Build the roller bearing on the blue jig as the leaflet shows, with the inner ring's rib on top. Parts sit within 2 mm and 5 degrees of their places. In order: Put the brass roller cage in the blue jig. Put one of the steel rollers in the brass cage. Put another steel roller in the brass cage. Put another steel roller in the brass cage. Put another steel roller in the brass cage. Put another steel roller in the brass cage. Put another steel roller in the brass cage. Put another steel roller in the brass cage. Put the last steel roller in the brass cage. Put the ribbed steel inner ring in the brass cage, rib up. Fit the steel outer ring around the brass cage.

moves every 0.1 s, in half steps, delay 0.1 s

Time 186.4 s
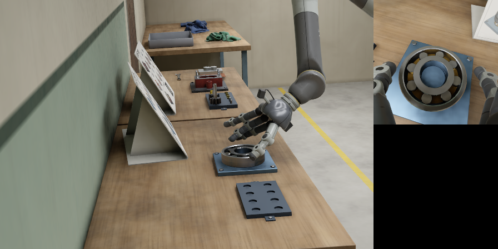C516 R537639671423561480472496596143t500416676i530623659m500582679r470621660e599505717

R500422498
R500426500r500502498
R500444500
R500466500
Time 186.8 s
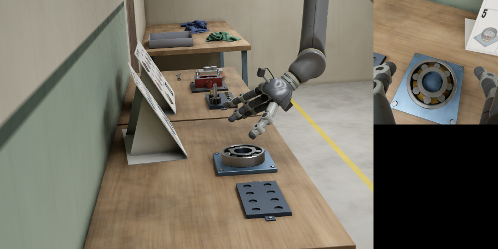C516 R537623671423561480472496596143t500416676i530623659m500582679r470625657e614491714

R498484500
hold
hold
hold
hold
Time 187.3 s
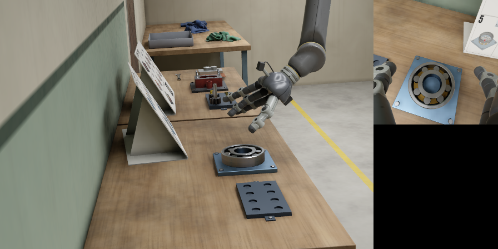C516 R537620671423561480471496596143t500416676i530623659m500582679r470625657e619487713

hold
hold
R500498500
hold
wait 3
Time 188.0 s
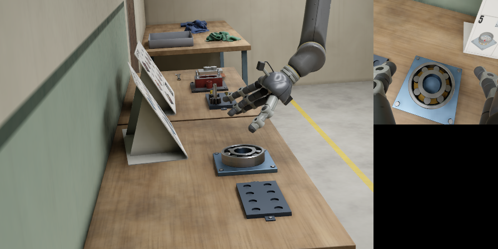C516 R537620671423561480471496596143t500416676i530623659m500582679r470625657e619487713

hold
hold
hold
hold
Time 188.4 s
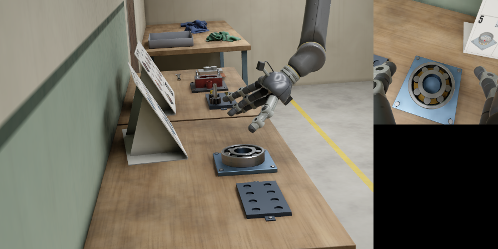C516 R537620671423561480471496596143t500416676i530623659m500582679r470625657e619487713

hold
hold
hold
hold
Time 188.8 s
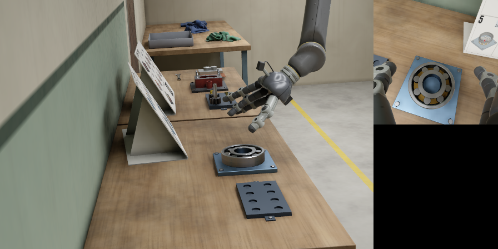C516 R537620671423561480471496596143t500416676i530623659m500582679r470625657e619487713

done
